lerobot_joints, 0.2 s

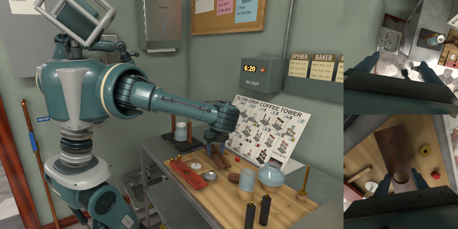R joints 60 62 -79 92 -104 75 -17, 451 -361 49, 0 1 -100, 74 -67 0, 57. L joints 136 46 -130 97 -60 65 -164, 512 226 349, 24 -19 -95, -40 -91 8, 110. Torso joints 443. Base. Camera -385 -722 566, 76 56 -33, 59 -81 -2
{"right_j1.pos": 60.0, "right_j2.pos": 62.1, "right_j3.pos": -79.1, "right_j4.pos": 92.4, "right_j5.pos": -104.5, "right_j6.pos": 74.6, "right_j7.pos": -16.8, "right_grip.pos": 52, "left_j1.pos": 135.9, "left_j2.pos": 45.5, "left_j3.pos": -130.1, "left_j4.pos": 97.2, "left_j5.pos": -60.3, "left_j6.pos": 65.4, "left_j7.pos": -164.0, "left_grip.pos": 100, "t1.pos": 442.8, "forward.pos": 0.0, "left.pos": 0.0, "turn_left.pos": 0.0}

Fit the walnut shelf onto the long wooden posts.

{"right_j1.pos": 65.4, "right_j2.pos": 64.1, "right_j3.pos": -76.1, "right_j4.pos": 97.3, "right_j5.pos": -101.4, "right_j6.pos": 82.7, "right_j7.pos": -15.5, "right_grip.pos": 42, "left_j1.pos": 135.9, "left_j2.pos": 45.5, "left_j3.pos": -130.1, "left_j4.pos": 97.2, "left_j5.pos": -60.3, "left_j6.pos": 65.4, "left_j7.pos": -164.0, "left_grip.pos": 100, "t1.pos": 442.9, "forward.pos": 0.1, "left.pos": 0.2, "turn_left.pos": 0.0}
